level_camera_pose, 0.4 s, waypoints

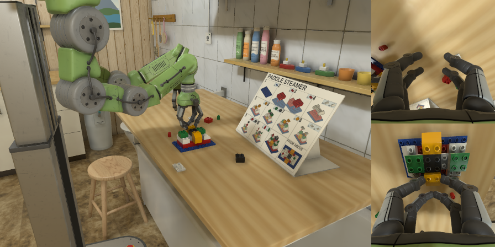R 6 427 1081, 1 100 1, -92 1 -40, 25, tips 18 -21 146, 18 20 145, -18 5 145, -18 -4 145. L -29 405 1270, 0 100 0, 29 0 96, 42, tips 18 29 147, 18 -29 147, -18 -29 146, -18 29 147. Base. Camera 1360, -1 36 93, 100 2 0
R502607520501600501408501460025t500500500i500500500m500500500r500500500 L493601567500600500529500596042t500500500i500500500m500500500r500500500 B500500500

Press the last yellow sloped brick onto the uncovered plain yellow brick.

R502608520500600502408500460010t500531484i500457475m500460468r500539468 L493601568500600500530500595042i500501499
